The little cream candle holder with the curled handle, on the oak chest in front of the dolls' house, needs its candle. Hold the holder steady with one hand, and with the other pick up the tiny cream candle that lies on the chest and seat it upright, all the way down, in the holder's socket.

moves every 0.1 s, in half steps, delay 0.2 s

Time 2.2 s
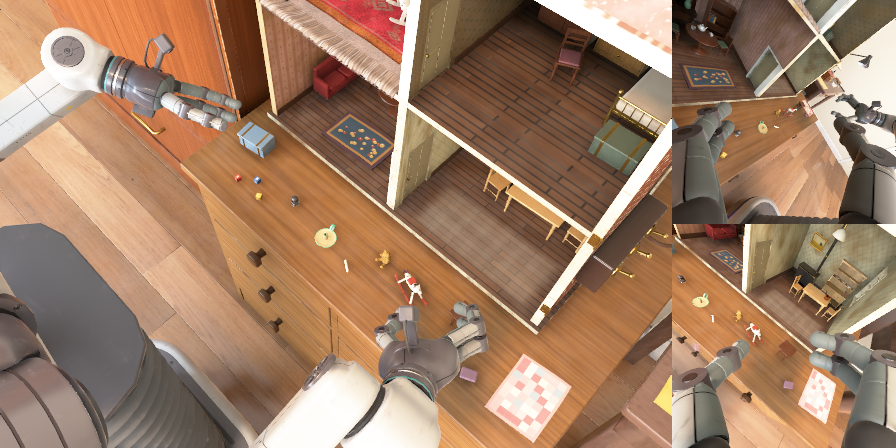C559 R530688331531558575592462491061t500454644i512532633m488532633e435677234 L458681407592532477506432427115t500567646i512434647m488434647e328681366

R433560557455482492500t500511489i500488499m500488499 L557548454456498528500e556512511
R437558552460484494500t500509492i500489499m500489499 L553548455463498524500e555510505
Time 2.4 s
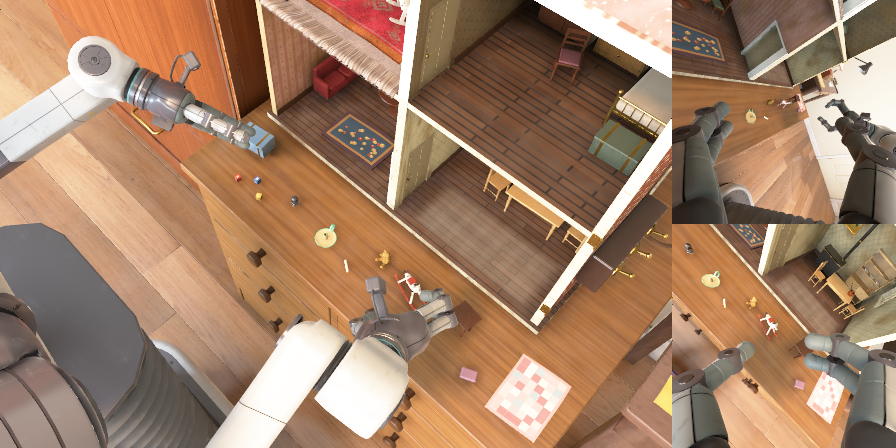C559 R522696337529570565591458504049t500461639i512527631m488527631e435679237 L464686402588537470514419443117t500568645i512433647m488433647e334683368

R442552549471488497500t500507497i500495500m500495500 L547546461477498517500e546506496
R447548545481492499500t500506499i500495500m500495500 L543544466489500508500e538504491
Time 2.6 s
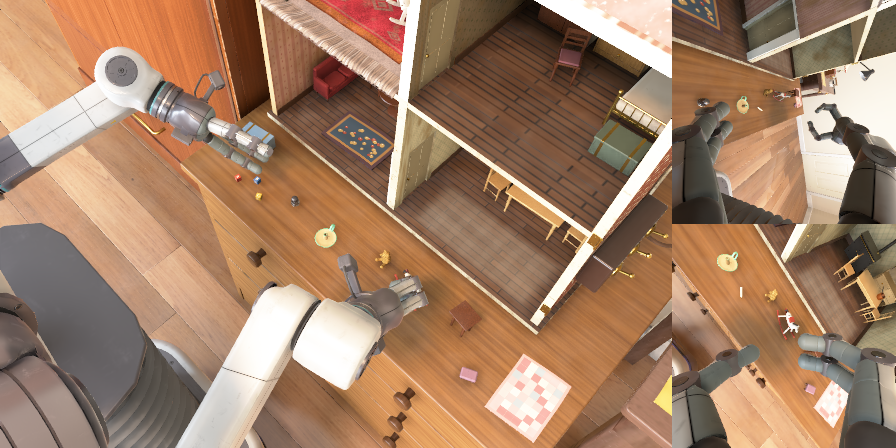C559 R515703343528579555589457517035t500468631i512520631m488520631e437680241 L470692397584540465523413456118t500568645i512433647m488433647e341684369

R456544537t500505500 L535536472e528504489
R462540532498498501500t500508500 L527530479e522502490
